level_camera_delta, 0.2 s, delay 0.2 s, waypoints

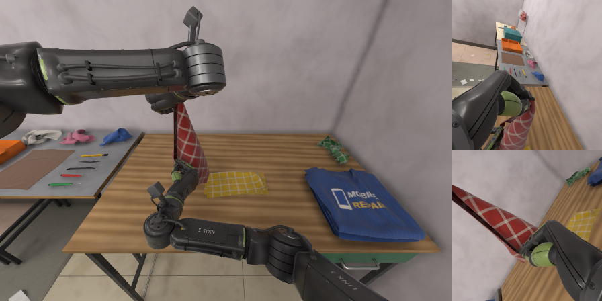R -156 370 436, -49 0 87, 87 0 49, 0, tips 12 45 124, 21 47 125, 3 52 127, -12 47 122, -28 49 109. L -146 156 467, -3 55 83, 100 0 4, 0, tips 13 -47 123, 22 -49 125, 4 -47 126, -13 -47 122, -27 -49 109. Base. Head 0 36. Camera 1405, 0 59 81, 100 0 0

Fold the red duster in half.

R539492463496487497500t509539476i496478488m502485491r500500500l500500500 L482514497481501500501t508466478i496524487m501511493r500500500l500499500 B500500500 E500501
